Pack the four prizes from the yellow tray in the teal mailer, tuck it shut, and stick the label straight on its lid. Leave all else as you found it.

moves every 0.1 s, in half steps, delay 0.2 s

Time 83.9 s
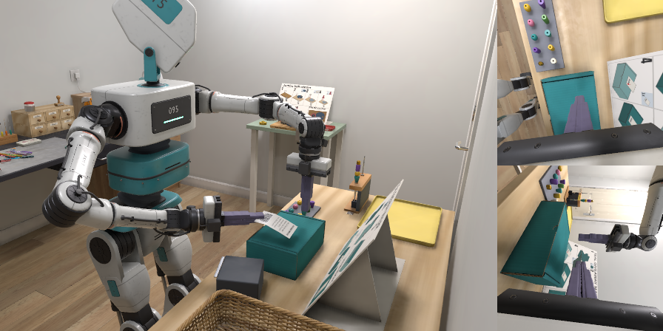C519 R515636530598504519506400494000e398601466 L547641551500600500588500452000e520572621

R521534529 L477508445
R508544511 L467516426
R501542503 L466522427
R500534500 L473522445
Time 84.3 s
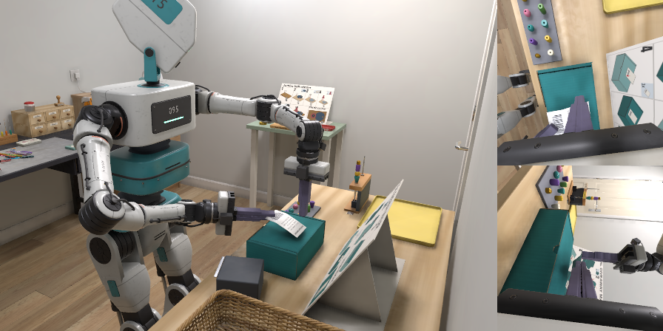C519 R522642541599508512509401495000e414610474 L543642542499600500588500452000e518573615

R499522502 L485516469
R500510500 L495508488
hold
hold
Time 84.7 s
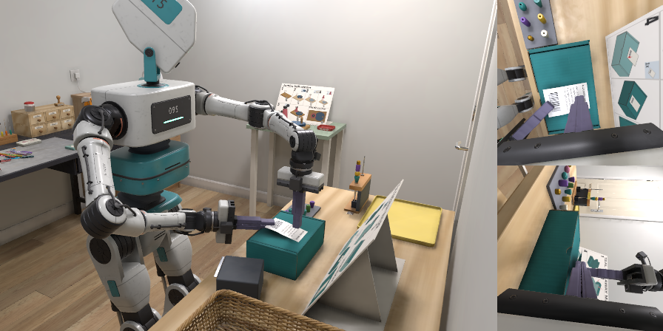C519 R522649541599508513509401495000e414614477 L538646532500600500588500452000e511576602

hold
hold
L501514498
L502528496
L502532496
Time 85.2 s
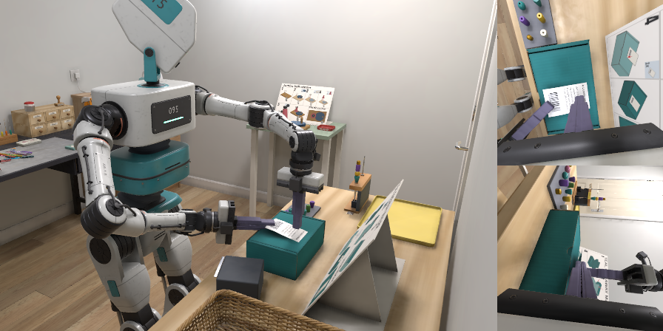C519 R522649541599509513509401495000e414614477 L539647532500600500588500452000e511576602

L501526498
L503520499
R500500500500500500514 L500516500
L500514500
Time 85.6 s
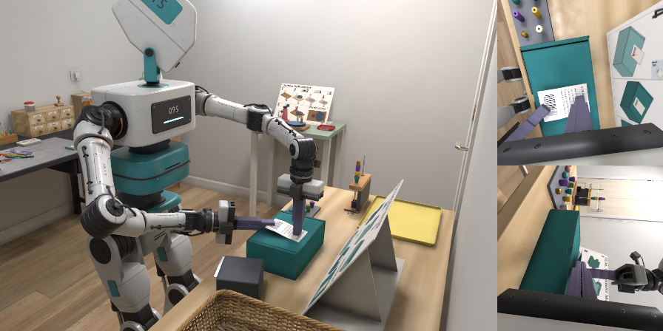C519 R522649541599509513509401495000e414614477 L539652531500600500588500452000e510579601

R499498502
R499492502
R497488501
R483490507
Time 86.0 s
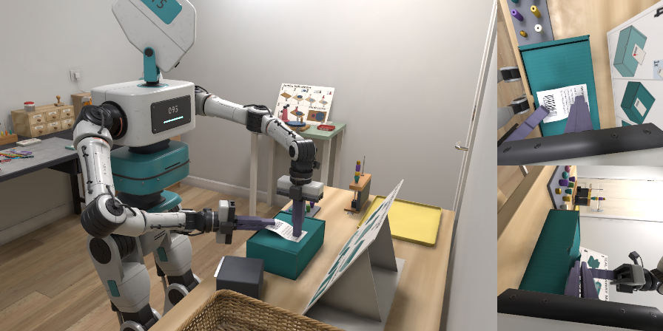C519 R522649541599509513509401495014e414614477 L539653531500600500588500452000e510580600

R467492512
R454490509
R448484495500502500509 L500510500
R447478472 L495494504e508490506
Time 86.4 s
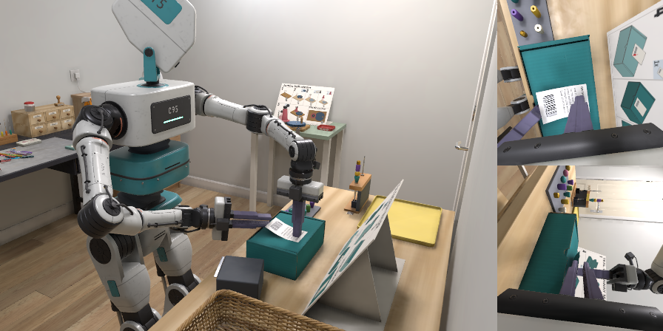C519 R518646543599509513509401495014e412613476 L539653531500600500588500452000e510580600

R449472452500500500516 L487480507e515482519
R456472451 L475478514
R466480461 L463488519
R484490480 L469506520
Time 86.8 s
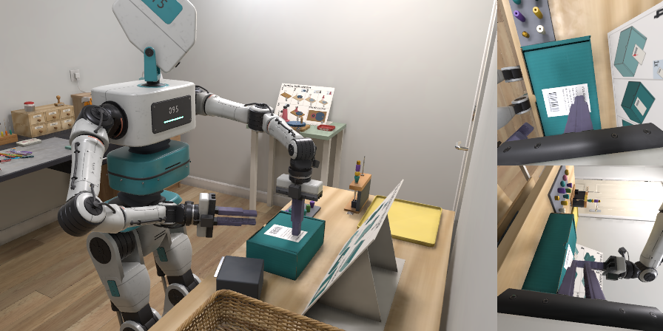C519 R506642537599509512510401495029e401608470 L538651532500600500588500452000e511578602

R495498493 L479520514
R501500498 L487524507
L495520502
L500512500
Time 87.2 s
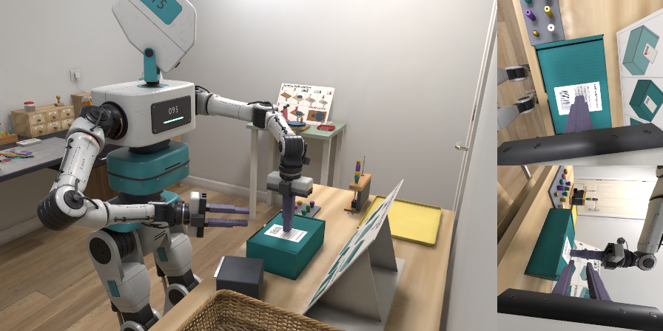C519 R502639532599509512510401495030e394604467 L531652536500600500588500452000e515578609

L500506500
L494492503
L486476509
L475474514
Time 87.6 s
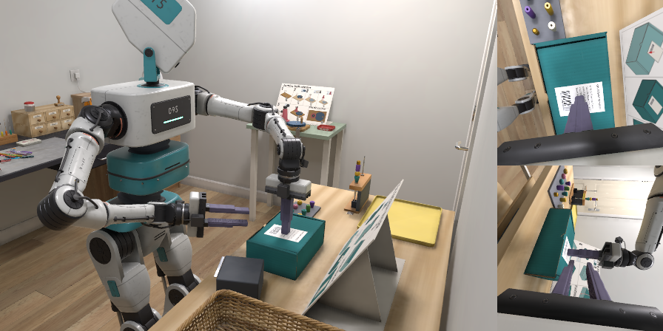C519 R501639532599509512509401495030e394604467 L531654536500600500588500452000e515579609

L465488520e512490525
L470510518e508498518
L480522512
L487524507
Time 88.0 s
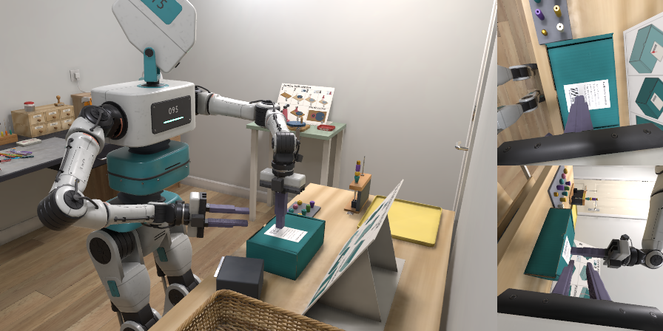C519 R502639532599509512509401495030e394604467 L525650539500600500588500452000e517577614

L495518502
L500512500
L500508500
hold
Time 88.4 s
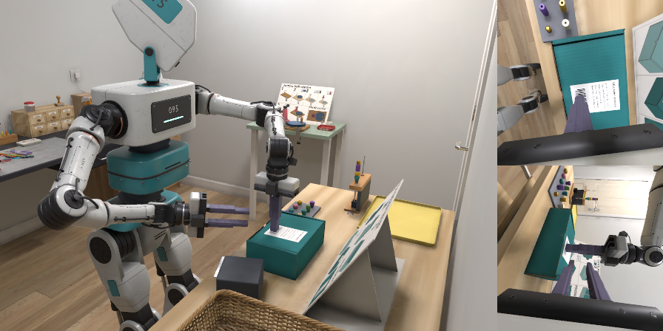C519 R502639532599509512510401495030e395604467 L522654540500600500588500452000e518578615

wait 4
R501502498
hold
hold
hold
R495492488 L502480508500500500513
R485482476 L507452520500500500533
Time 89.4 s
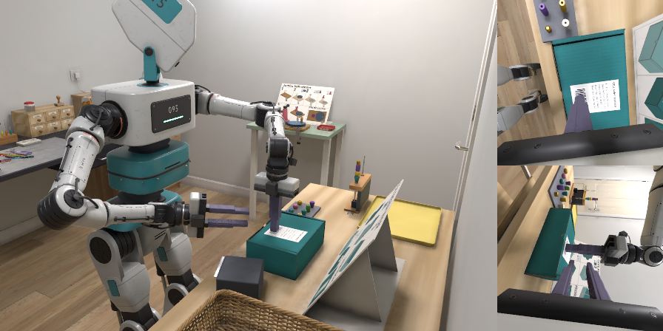C519 R502639532599509512509401495030e394604467 L522654540500600500588500452000e518579615

R477472463 L515426544500500500500
R472466455 L522418569500500500540
R471466453 L527424585502500501540e520458581
R472470455 L529436590502500501540e515460583
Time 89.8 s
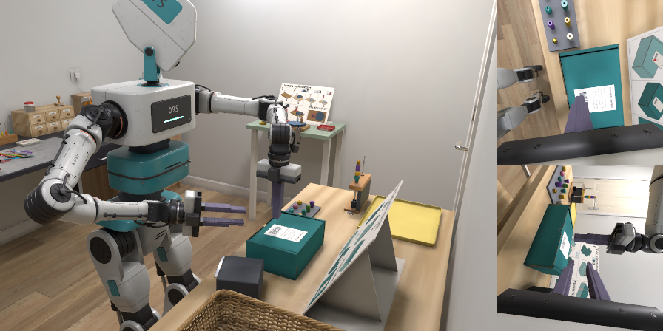C519 R498635525599509512510401495030e389599465 L525642547501600500588499452006e520574621

R479474464 L525452577502500501522
R485482474 L519468558
R491490486 L511484531
hold
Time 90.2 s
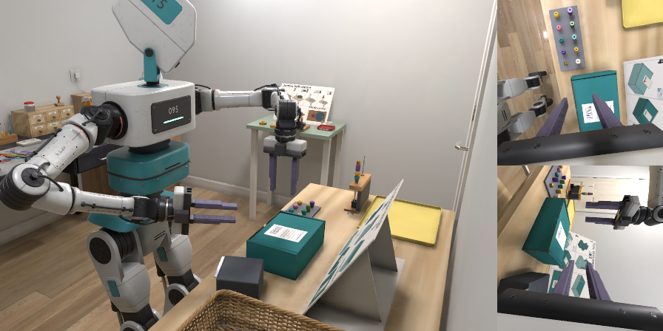C519 R492628517599509512510401495030e376590463 L530630565501600499588499452060e523567638

hold
hold
hold
hold
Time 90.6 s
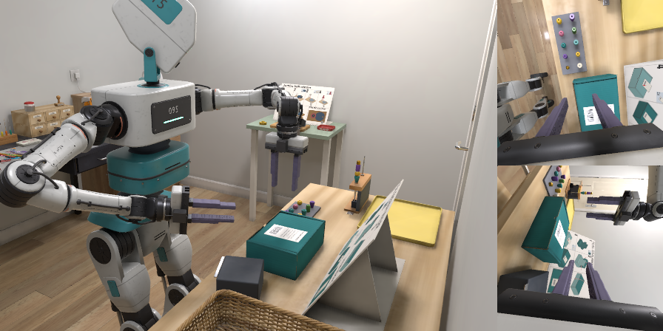C519 R492628516599509512510401495030e374588463 L531629567500600500588500452060e523566642

hold
hold
hold
hold
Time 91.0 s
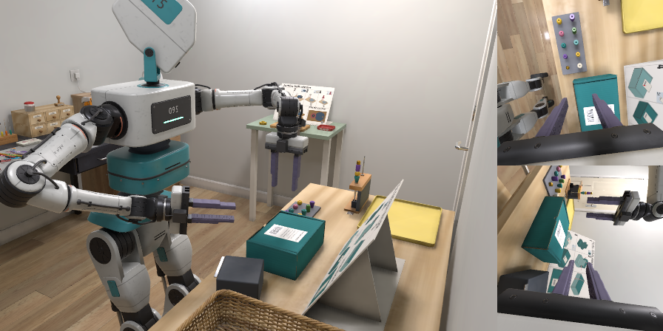C519 R492628516599509512510401495030e374588463 L531629567500600500588500452060e523566642

hold
hold
hold
hold
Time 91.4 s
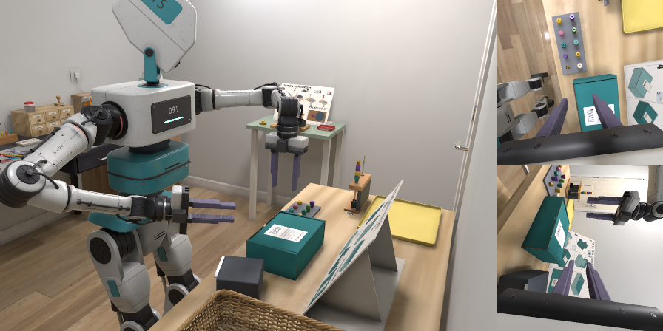C519 R492628516599509512510401495030e374588463 L531629567500600500588500452060e523566642

done
